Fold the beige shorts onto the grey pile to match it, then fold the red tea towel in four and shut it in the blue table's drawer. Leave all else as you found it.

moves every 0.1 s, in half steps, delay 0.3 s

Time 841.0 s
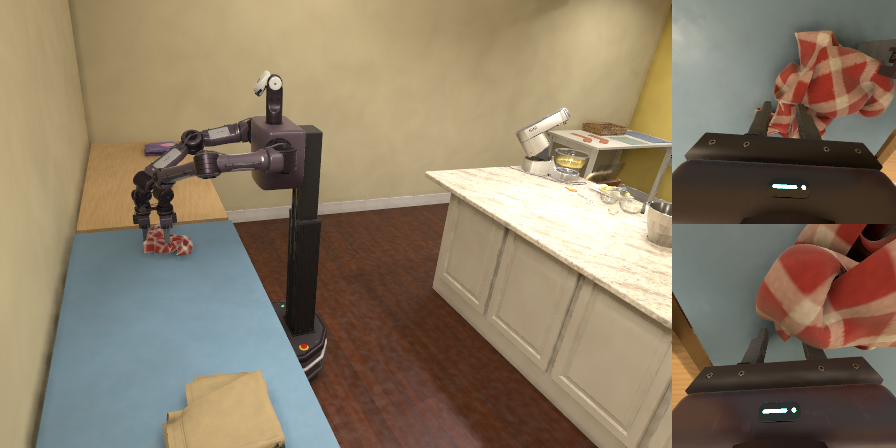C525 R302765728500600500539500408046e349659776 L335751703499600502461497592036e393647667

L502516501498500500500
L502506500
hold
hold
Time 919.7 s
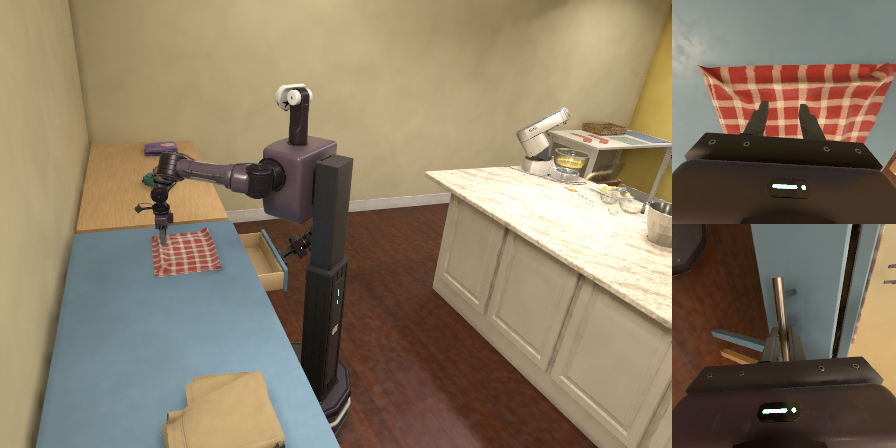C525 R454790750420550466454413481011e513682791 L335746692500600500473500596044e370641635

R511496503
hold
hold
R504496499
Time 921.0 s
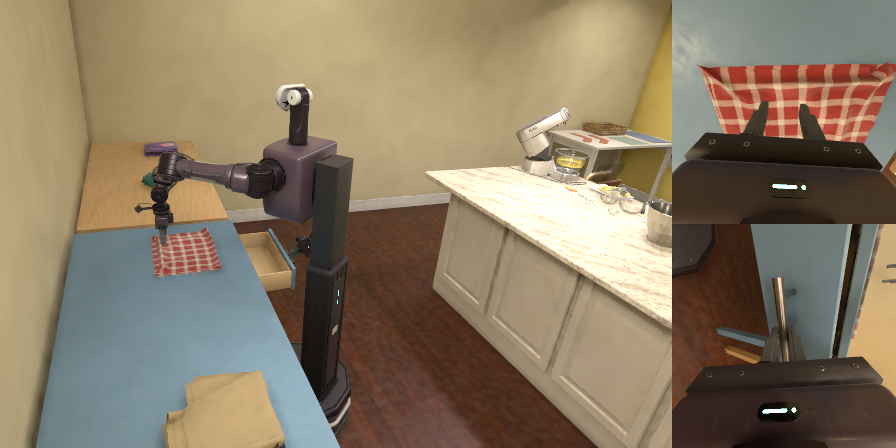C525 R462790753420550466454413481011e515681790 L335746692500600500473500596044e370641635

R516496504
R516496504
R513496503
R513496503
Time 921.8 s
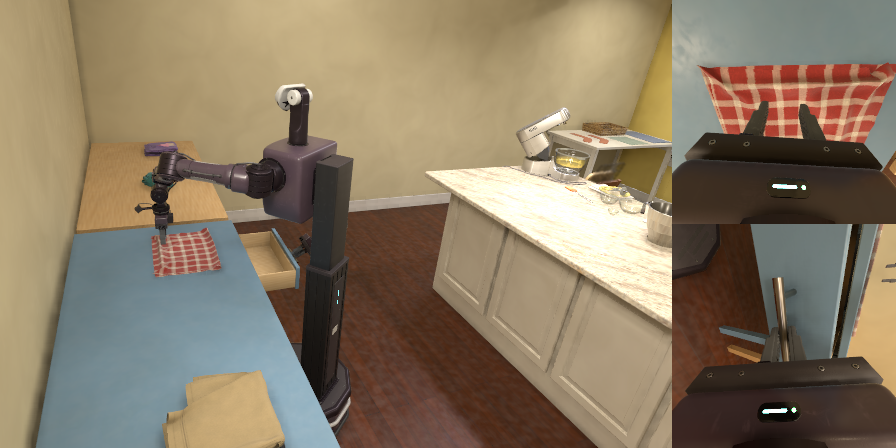C525 R467790755420550466454413481011e517681790 L335746692500600500473500596044e370641635

R516496504
R513496503
R513496503
R513496503
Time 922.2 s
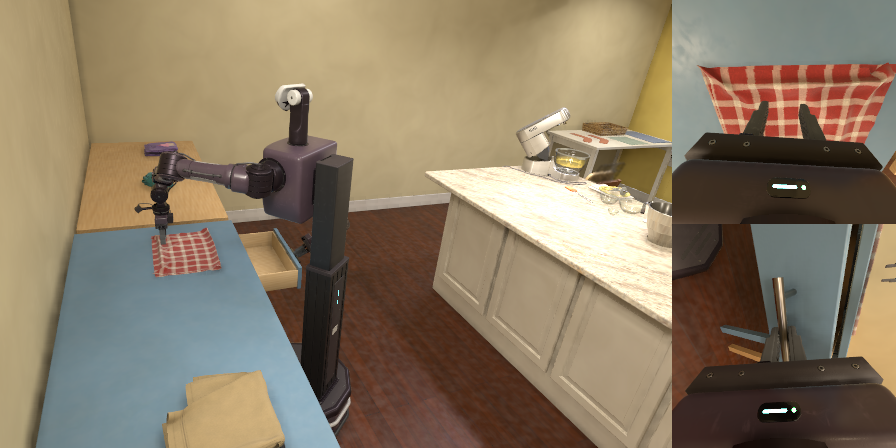C525 R469790756420550466454413481011e518681790 L335746692500600500473500596044e370641635

R513496503
R513496503
R516496504
R513496503
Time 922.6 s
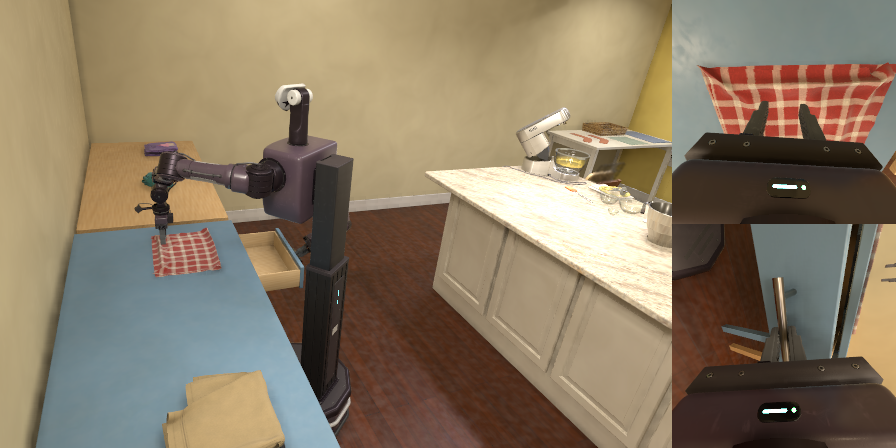C525 R471790757420550466454413481011e519681789 L335746692500600500473500596044e370641635

R513496503
R513496503
R513496503
R513496503
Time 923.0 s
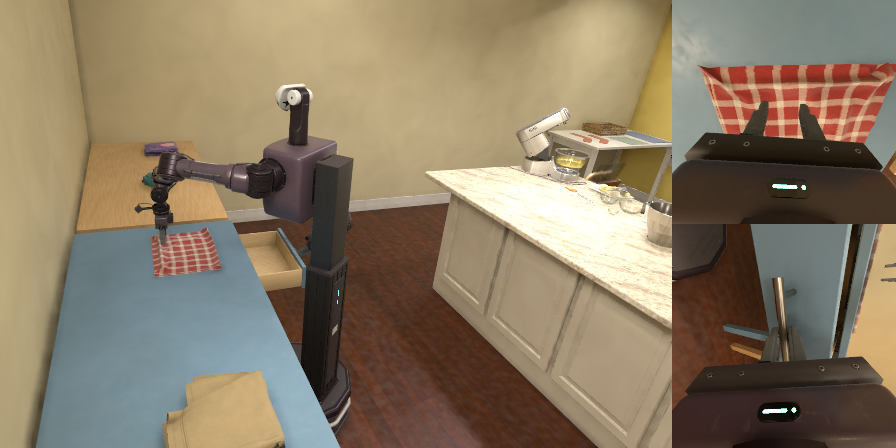C525 R473790758420550466454413481011e519681789 L335746692500600500473500596044e370641635

R516496504
R516496504
R513496503
R513496503
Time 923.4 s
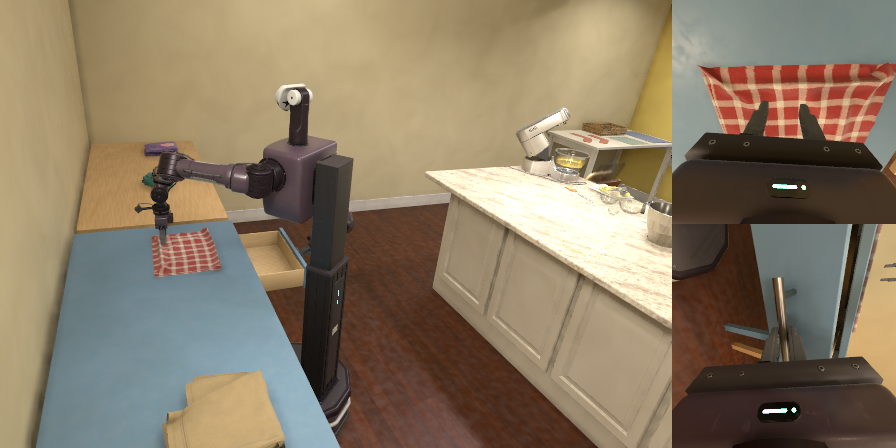C525 R476790759420550466454413481011e520681789 L335746692500600500473500596044e370641635

R513496503
R513496503
R513496503
R513496503
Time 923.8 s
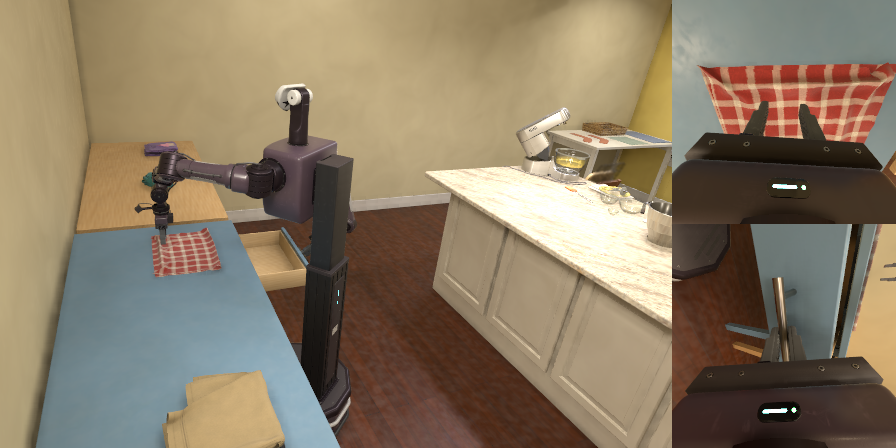C525 R478790760420550466454413481011e521681788 L335746692500600500473500596044e370641635

R513496503
R513496503
R513496503
R513496503
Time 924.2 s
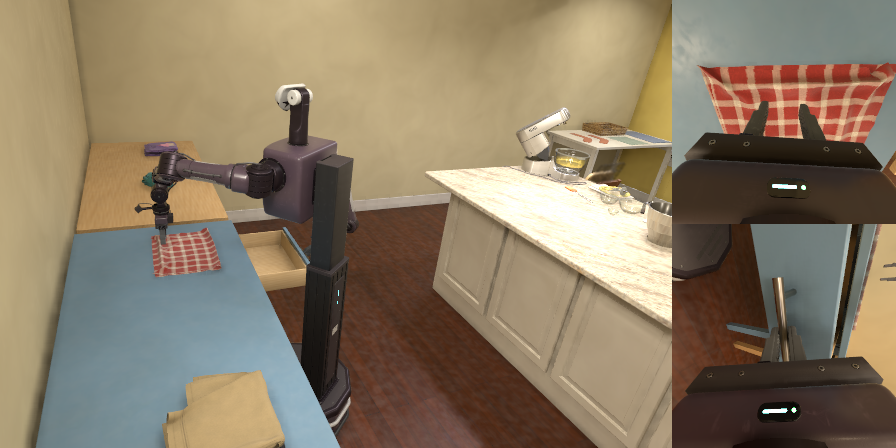C525 R480790761420550466454413481011e521682788 L335746692500600500473500596044e370641635

R516496504
R516496504
R513496503
R513496503
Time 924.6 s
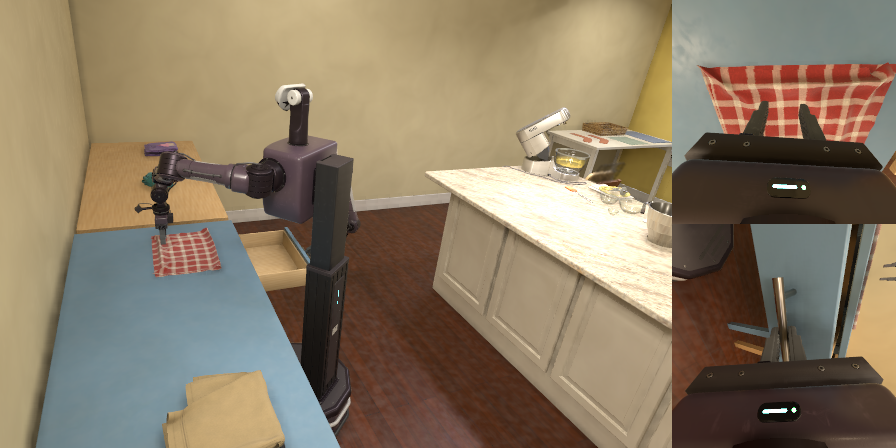C525 R482790762420550466454413481011e522682787 L335746692500600500473500596044e370641635

R513496503
R515496502
R515496502
R515496502
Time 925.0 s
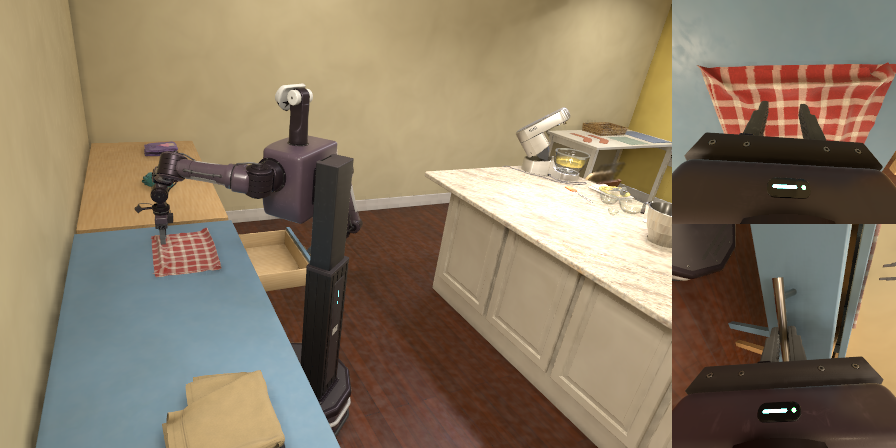C525 R485790763420549466454413481011e523682787 L335746692500600500473500596044e370641635

R513496503
R513496503
R515496502
R516496504
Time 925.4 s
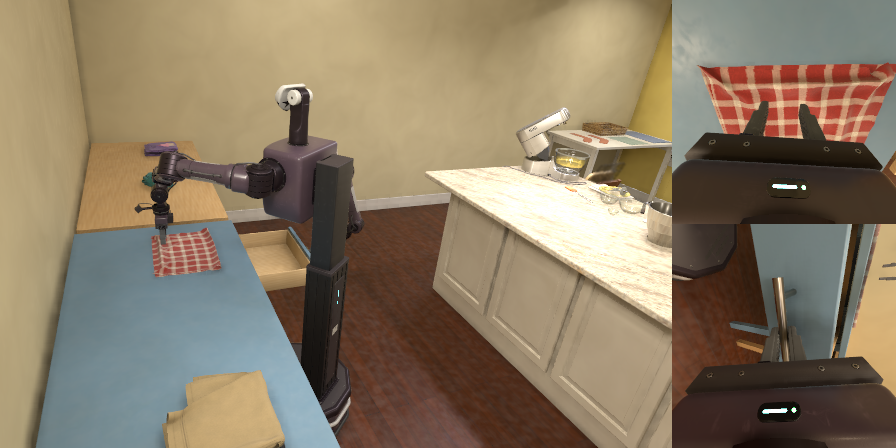C525 R487790764420549466454413481011e524683786 L335746692500600500473500596044e370641635

R515496502
R513496503
R513496503e510494500
R513496503e512492499
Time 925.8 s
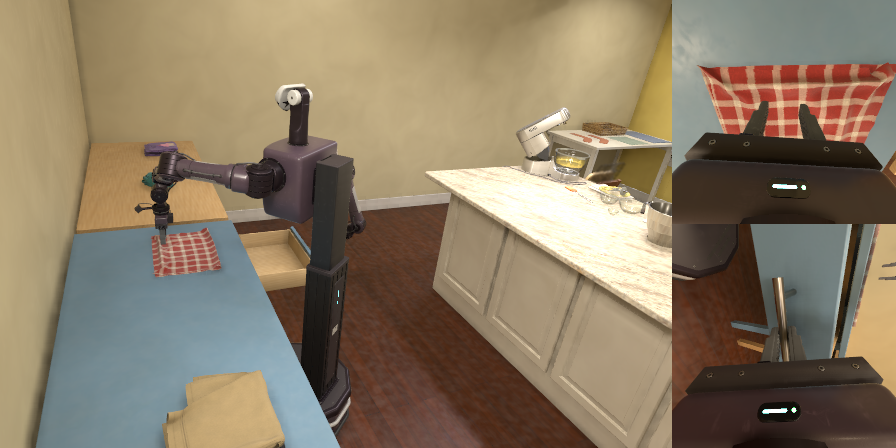C525 R490790765420549466454413481011e525684785 L335746692500600500473500596044e370641635

R515496502
R515496502
R513496503
R513496503
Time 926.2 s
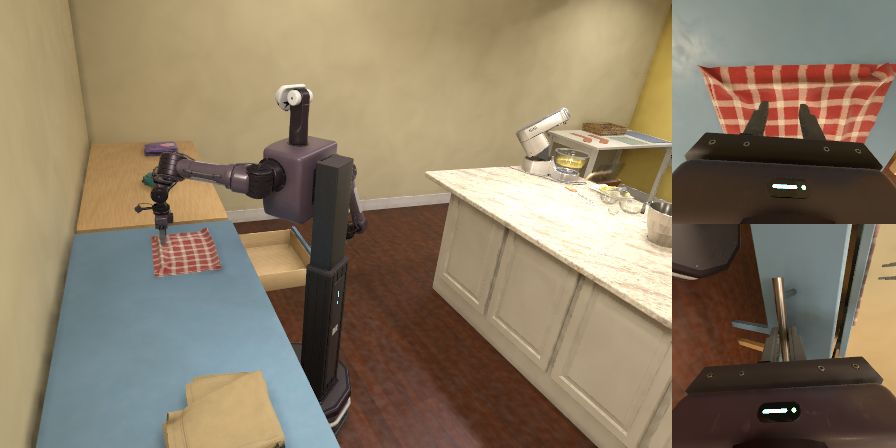C525 R492790766420549466454413481011e527683784 L335746692500600500473500596044e370642635

R515496502
R515496502e512494497
R513496503
R511496501
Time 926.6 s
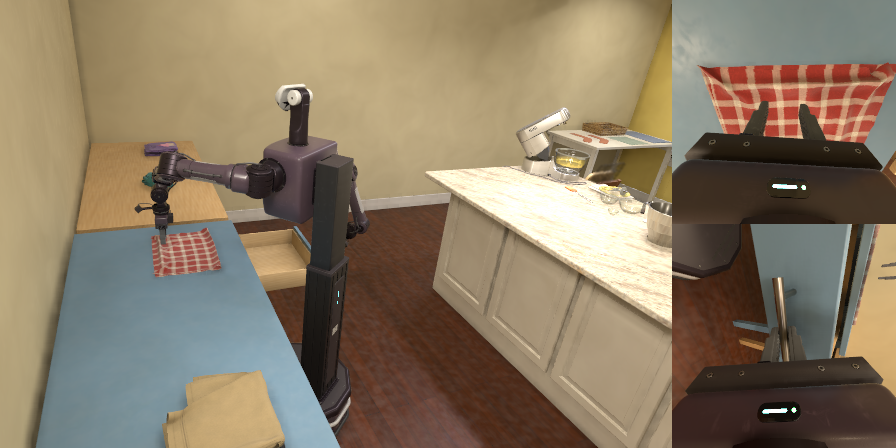C525 R494790767420549466454413481011e528684783 L335746692500600500473500596044e370642635

hold
hold
hold
R508496500
